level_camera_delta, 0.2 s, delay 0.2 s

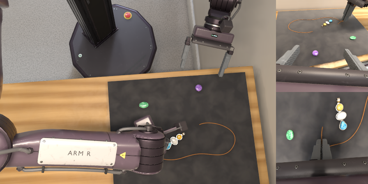R 54 781 -28, 10 99 4, 42 0 -91, 2. L 210 737 172, -18 52 -83, -98 0 21, 110. Base. Camera 840, 2 99 13, 100 -2 0

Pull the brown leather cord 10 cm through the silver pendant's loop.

R519499509501535495504 L501499497499501500500 B500500500
